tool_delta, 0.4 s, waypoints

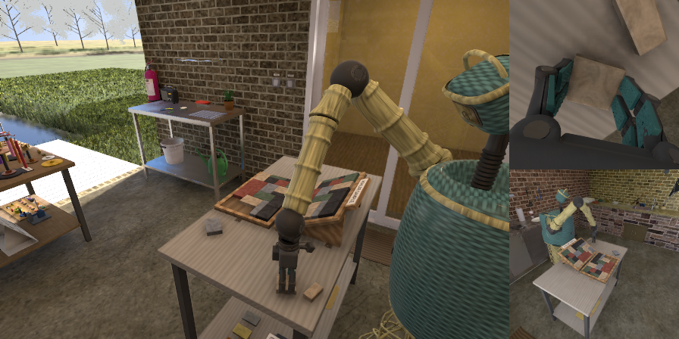R 95 725 668, 0 100 0, -10 0 -100, 65. Base. Camera 756, -1 43 90, 100 1 0

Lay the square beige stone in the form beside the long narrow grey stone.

R496492452500500496490 B500500500
